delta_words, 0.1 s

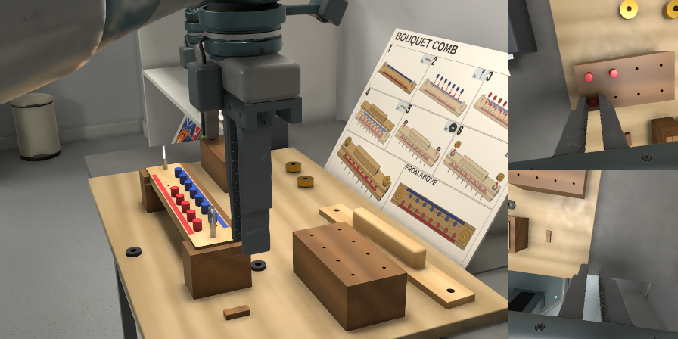R -12 257 523, 0 100 0, 35 0 -94, 18. L -94 347 1141, 0 100 -1, 35 0 -94, 18. Camera 441, -1 35 94, 100 3 0

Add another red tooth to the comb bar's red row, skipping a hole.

R right 0 L down 2 tipaway 0
